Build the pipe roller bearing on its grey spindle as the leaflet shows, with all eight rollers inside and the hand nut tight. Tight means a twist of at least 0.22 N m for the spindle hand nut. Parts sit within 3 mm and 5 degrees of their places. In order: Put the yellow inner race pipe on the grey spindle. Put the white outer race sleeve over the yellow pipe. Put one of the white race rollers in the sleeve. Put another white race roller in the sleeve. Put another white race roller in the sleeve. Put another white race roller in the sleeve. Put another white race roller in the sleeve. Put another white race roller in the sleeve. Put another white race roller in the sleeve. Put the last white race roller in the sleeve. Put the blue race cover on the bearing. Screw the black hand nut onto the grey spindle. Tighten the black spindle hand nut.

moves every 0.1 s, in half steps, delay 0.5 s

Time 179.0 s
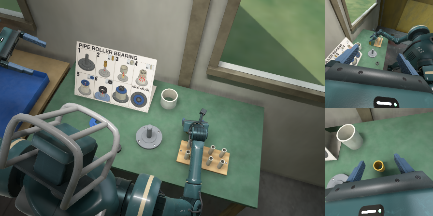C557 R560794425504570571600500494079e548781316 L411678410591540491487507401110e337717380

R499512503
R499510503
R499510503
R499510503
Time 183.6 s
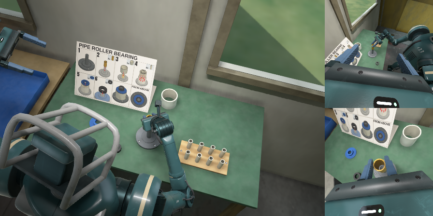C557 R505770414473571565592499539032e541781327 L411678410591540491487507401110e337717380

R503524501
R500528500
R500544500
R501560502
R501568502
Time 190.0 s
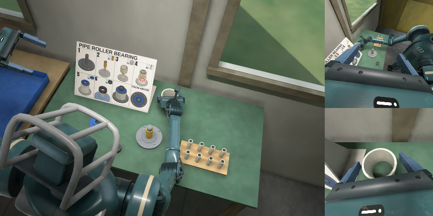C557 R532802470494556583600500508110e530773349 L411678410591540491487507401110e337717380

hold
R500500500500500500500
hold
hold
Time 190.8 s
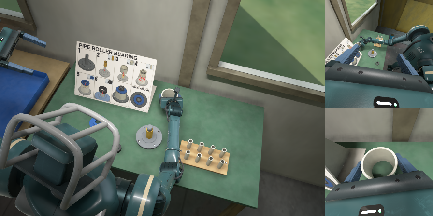C557 R532804470494555583600500508089e530773349 L411678410591540491487507401110e337717380

R498450492
R488434470500496500500
R474434444500490500500
R464440426500486500500
R460446417500484500500
R459448415500484500500e517524448
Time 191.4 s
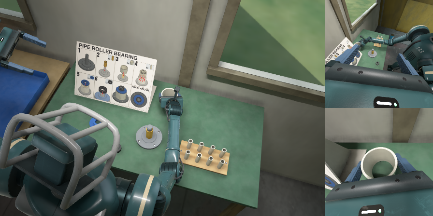C557 R532800470494555583600500508088e530773349 L411678410591540491487507401110e337717380

R459448415500484500500
R458450414500484500500
R459454411500484500500
R458464409500484500500
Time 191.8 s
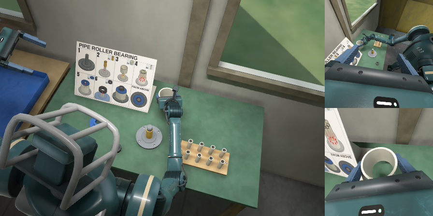C557 R526787457488556582599500515088e534777342 L411678410591540491487507401110e337717380

R455476408500484500500
R456494410500486500500e503516439
R460512417500486500500
R473540446
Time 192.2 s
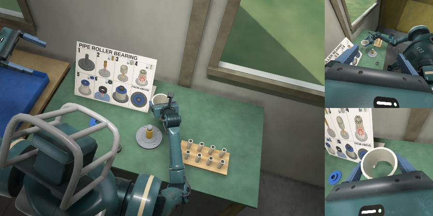C557 R517776439479556580597499526088e538781331 L411678410591540491487507401110e337717380

R490564478
R498578496
R500578500
R500564500
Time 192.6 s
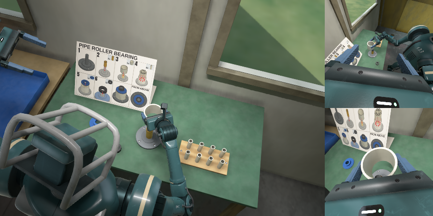C557 R508772419471555578593499536088e541784319 L411678410591540491487507401110e337717380

R500550500
R500532500
R499516498
hold
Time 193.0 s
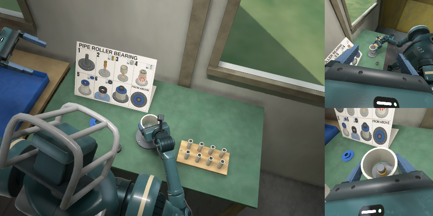C557 R505786414468555577592499538088e539787307 L411678410591540491487507401110e337717380

R500500500
hold
hold
hold
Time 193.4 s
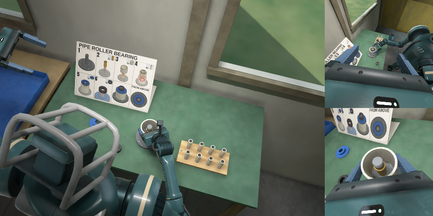C557 R505795414468555577592499538088e538788302 L411678410591540491487507401110e337717380

R500512500
R500524500
R500524500
R500514500
R500506500
R500502500
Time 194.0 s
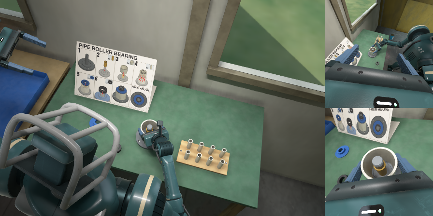C557 R505796414468555577592499538088e538788302 L411678410591540491487507401110e337717380

hold
R500502500500500500500
hold
hold
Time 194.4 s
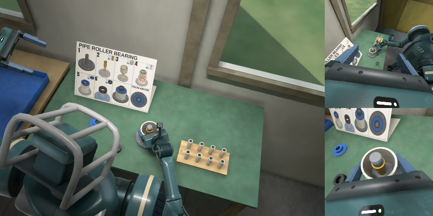C557 R505800414468555577592500538088e537788301 L411678410591540491487507401110e337717380

R500500500500500500516
hold
hold
hold
R502496499
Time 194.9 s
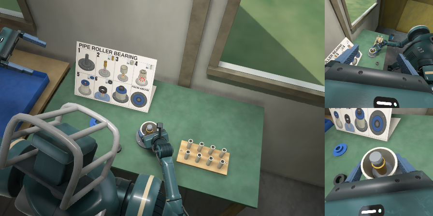C557 R505801414468556577592500538088e537788301 L411678410591540491487507401110e337717380

R504478491
R509458479500500500460
R519446464500504500460
R534444454500508500460
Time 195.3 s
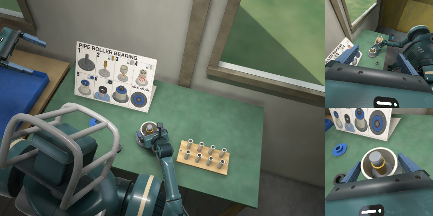C557 R505800414468555577592500538104e537788301 L411678410591540491487507401110e337717380

R557464449500518500460
R581488447499528498460
R594500451497532499460
R600502462498534501468
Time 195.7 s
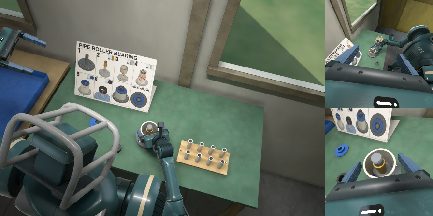C557 R506797413468555577592500538104e539787300 L411678410591540491487507401110e337717380

R604504473500536500500
R608504485499536498500
R606502497497534499500
R600502507498532501500
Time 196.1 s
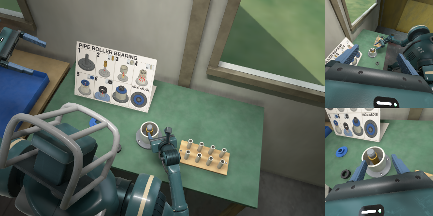C557 R518788402478556580597500526066e542785289 L411678410591540491487507401110e337717380

R575510509500524500500
R545516507500516500500
R521512505
R507508501
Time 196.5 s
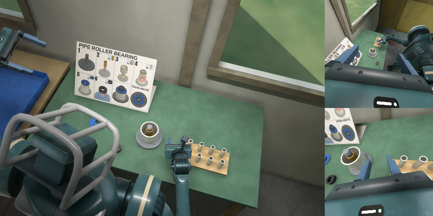C557 R540788395499556583600500501041e541783279 L411678410591540491487507401110e337717380

R502506499
R500504500
hold
hold
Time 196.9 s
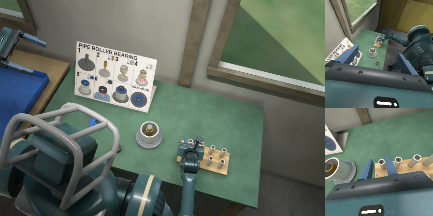C557 R556790396514557581599500483034e540784282 L411678410591540491488507401110e337717380

R498514505
R499526510
R499530510
R498526508
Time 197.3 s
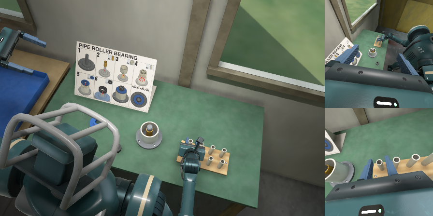C557 R557791397515557581598500482034e539784282 L411677410591540491487507401110e337717380

R499516503
hold
R500500500
R500500500499500498481
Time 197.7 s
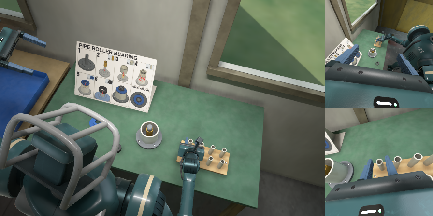C557 R557794398515557581598500482034e538785282 L411678410591540491487507401110e337717380

R500500500
R500500500500500500500
hold
hold
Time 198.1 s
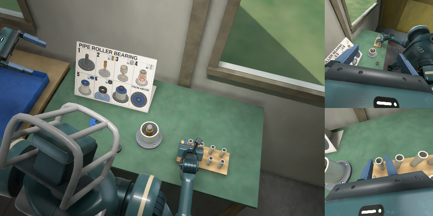C557 R557798399514557581598500482034e537785282 L411678410591540491487507401110e337717380

hold
R498472501500500500493
R494448501500498500504
R476446506500486500500
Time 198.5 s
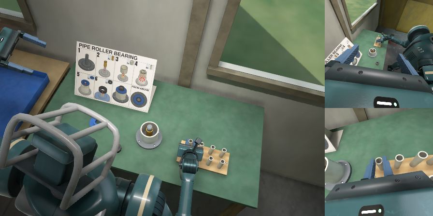C557 R557798399515557581598500482021e537785283 L411678410591540491487507401110e337717380

R457456514500472500500
R445466516500464500500
R441470516500462500500
R439474517500460500500
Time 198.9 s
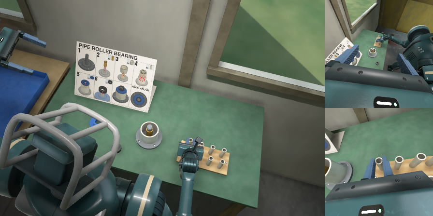C557 R556794399515557581598500482020e538785283 L411678410591540491487507401110e337717380

R437474518500460500500
R434472517500462500500
R432472517500462500500
R432474517500462500500
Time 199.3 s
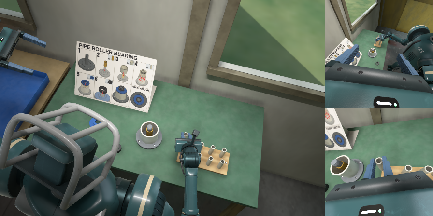C557 R549786401501557582600500499021e546782286 L411678410591540491487507401110e337717380

R435478515500462500500e513492550
R440484512500462500500e508494548
R448490510501462502500e506494545
R455498509501466502500e500496538
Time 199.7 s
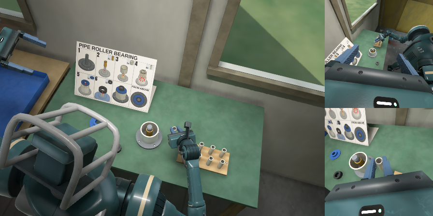C557 R533779405475558578595500531021e554777293 L411678410591540491488507401110e337717380

R461506508500472500500
R475510504500484500500
R488510504500494500500
R496508502
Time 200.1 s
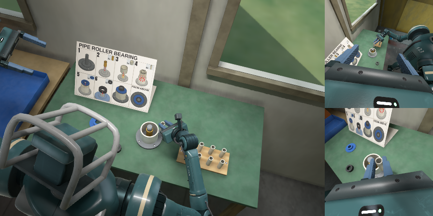C557 R520775409454558567582500557021e558775303 L411678410591540491488507401110e337717380

hold
R500502500
hold
hold
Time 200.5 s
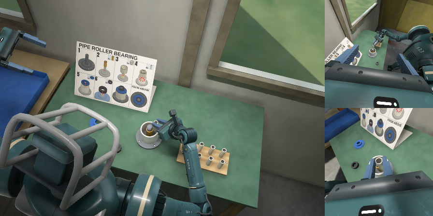C557 R513776410443557559572500570021e558775310 L411678410591540491487507401110e337717380

R503508501
R505516502
R503520501
R500526500
R500540500
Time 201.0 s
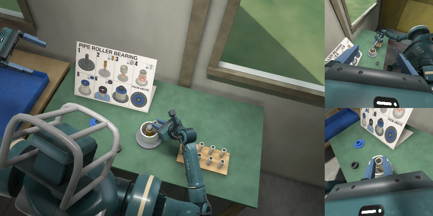C557 R513777410443557559571500570021e557775310 L411678410591540491487507401110e337717380

R501552502
R501552502
R500544500
R500526500
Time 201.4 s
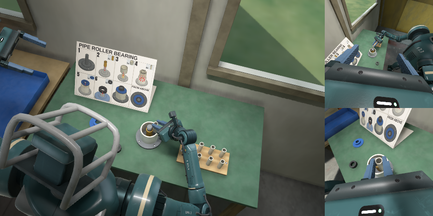C557 R513780410443557559571500570021e557775309 L411678410591540491488507401110e337717380

hold
hold
hold
R500500500500500500510
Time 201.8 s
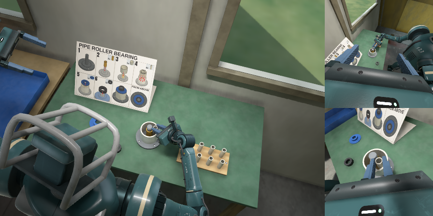C557 R513791410443557558571500570021e555778306 L411678410591540491488507401110e337717380

R500500500500500500508
hold
hold
R508490493
R519472481
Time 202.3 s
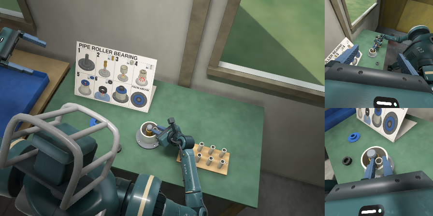C557 R513793410443557558571500570021e554778306 L411678410591540491487507401110e337717380

R532468471500506500506
R542478468500520500500e509492450
R546490468500532500500
R548498467500536500500
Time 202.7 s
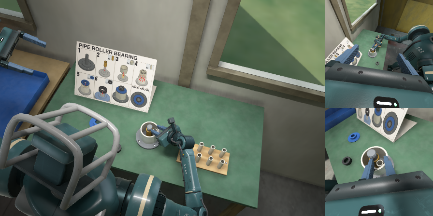C557 R513793410443557558571500570029e554778306 L411678410591540491487507401110e337717380

R551502468500536500500
R553502467500536500500
R553502467500536500500
R553502467500538500500
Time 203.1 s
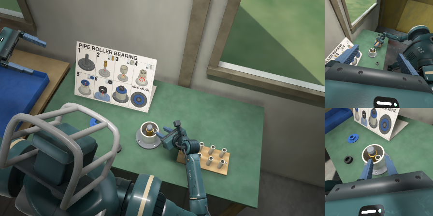C557 R521787404449557564578500562035e557776299 L411678410591540491487507401110e337717380

R553504464500538500500
R558506460500538500500
R558506460500536500500
R555508463500536500500
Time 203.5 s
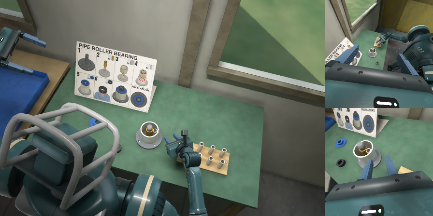C557 R532787397468557575592500539035e555775285 L411678410591540491487507401110e337717380

R544510472500532500500
R529512482500524500500
R515510490500516500500
R507508496
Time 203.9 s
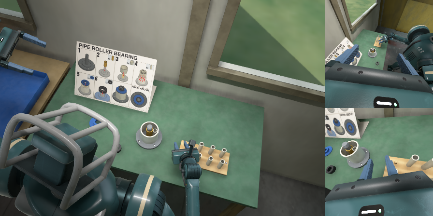C557 R544788389490557581599500512035e547776273 L411678410591540491487507401110e337717380

R502508499
hold
hold
R500500500
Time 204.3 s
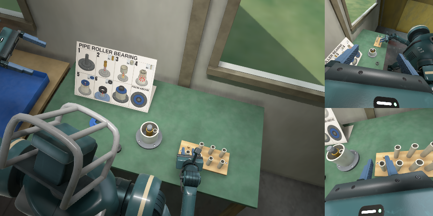C557 R552790383507557582600500491035e537779267 L411678410591540491487507401110e337717380

hold
hold
R500512504
R501524506
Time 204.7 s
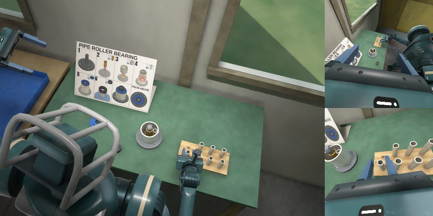C557 R552791383509557582599500489035e535780267 L411678410591540491487507401110e337717380

R502528508
R501524506
R499514503
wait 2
R500500500500502500480
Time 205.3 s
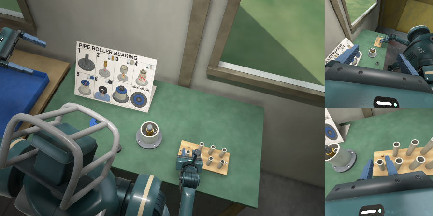C557 R552795384509557582599500489035e534780267 L411678410591540491487507401110e337717380

hold
hold
hold
hold
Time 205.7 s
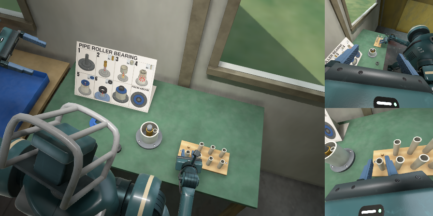C557 R552797384509557582599500489035e533781267 L411678410591540491487507401110e337717380

R501500502500498500493
R500500500500498500504
hold
hold
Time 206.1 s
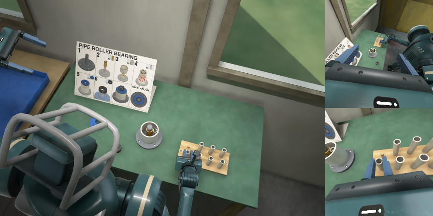C557 R552797384509557582599500489021e533781267 L411678410591540491487507401110e337717380

hold
hold
R500474500
R493448504
R468442517500488500500
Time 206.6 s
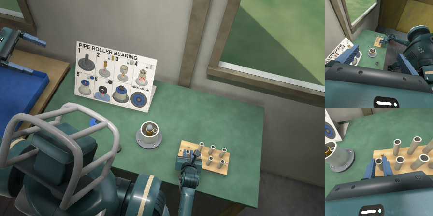C557 R552797384509557582599500489020e533781267 L411678410591540491487507401110e337717380

R439448531500474500500
R420454541500464500500
R414460542500462500500
R410460544500462500500
R408462545500464500500
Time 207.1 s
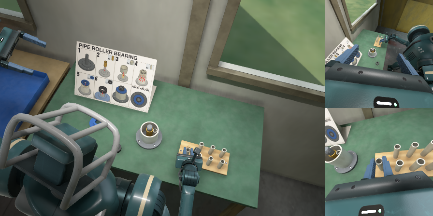C557 R551790385508557582600500490020e535781269 L411677410591540491487507401110e337717380

R409468542500464500500
R413476540500464500500
R430490534500468500500
R447500524501474502500
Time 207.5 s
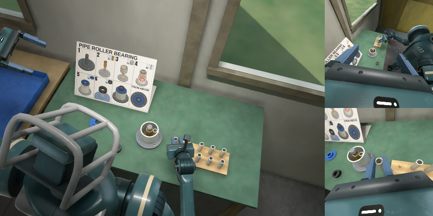C557 R534781394487557581599500516020e544781279 L411678410591540491488507401110e337717380

R469508514501484502500
R485510506
R495508503
hold
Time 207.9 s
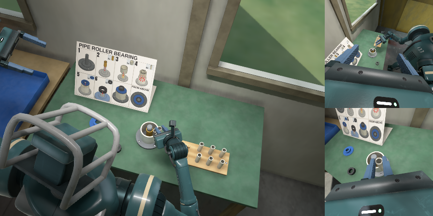C557 R515774403467558575591499541020e550781297 L411678410591540491488507401110e337717380

R500502500
hold
hold
hold
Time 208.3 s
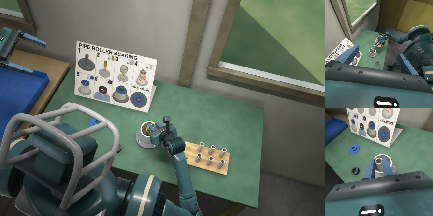C557 R510776406460557571587499550020e550781303 L411678410591540491487507401110e337717380

R500508500
R500518500
R500522500
R500526500
R500540500
R500552500
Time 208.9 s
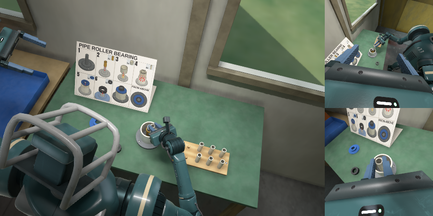C557 R510777406460557572587500549020e550781303 L411678410591540491487507401110e337717380

R500554500
R501546502499498498500
R505526504499490498500
R511508508500482500500
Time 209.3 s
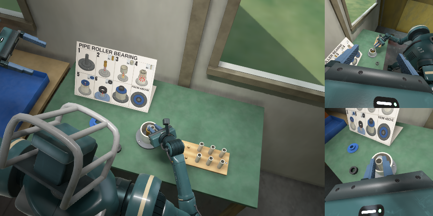C557 R509781406460557571587500549020e549782301 L411678410591540491487507401110e337717380

R514500513500476500500e529482528
R513498516500474500500
R510498518500474500500
R506498515500478500500
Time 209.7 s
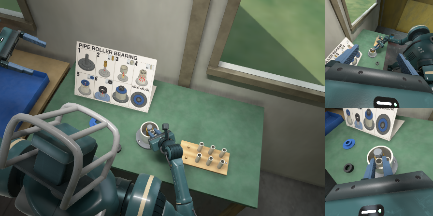C557 R509791406459557571587500550020e547783297 L411678410591540491487507401110e337717380

R503500510500488500500
R502500504500496500500
hold
hold
